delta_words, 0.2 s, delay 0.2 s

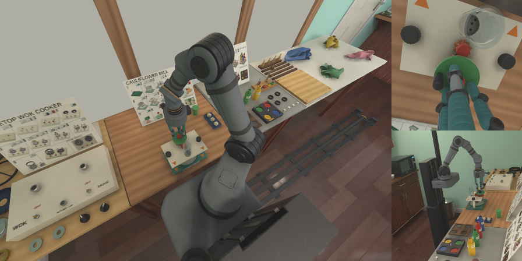R -88 677 439, 0 100 0, -1 0 -100, 34. Base. Head -31 55. Camera 837, 0 82 57, 100 0 0

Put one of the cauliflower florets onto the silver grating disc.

R up 12 tipaway 0 B500500500 E500500
